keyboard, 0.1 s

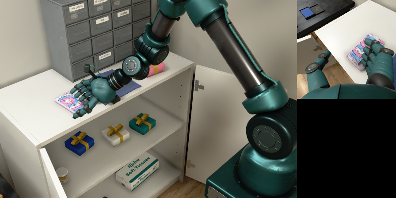R -241 694 954, -82 57 -5, -6 0 100, 90, tips 0 -55 144, 35 53 147, 12 53 147, -12 53 147, -35 53 147. Camera 1542, 0 57 82, 100 0 0

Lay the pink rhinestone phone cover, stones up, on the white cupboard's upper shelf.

> a4 w1 e4
